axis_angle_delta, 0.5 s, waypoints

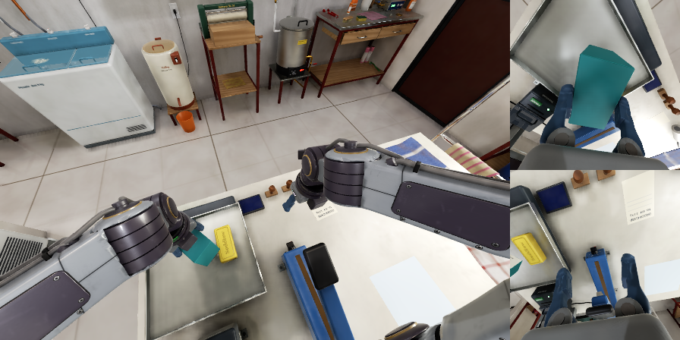R 354 -201 265, 0 -1 -100, -1 -100 1, 72. L 368 105 238, 0 0 -100, 58 -82 0, 59. Base. Camera 226 -24 691, 52 -18 -84, -33 -94 0

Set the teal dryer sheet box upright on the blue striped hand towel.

right position: 0.0 0.0 0.0; rotation: 0.95 -0.28 0.11 0.1
left position: -0.8 -3.5 0.7; rotation: 0.00 -0.01 -1.00 13.1; gripper: 5.6
base: 0.0 0.0 0.0
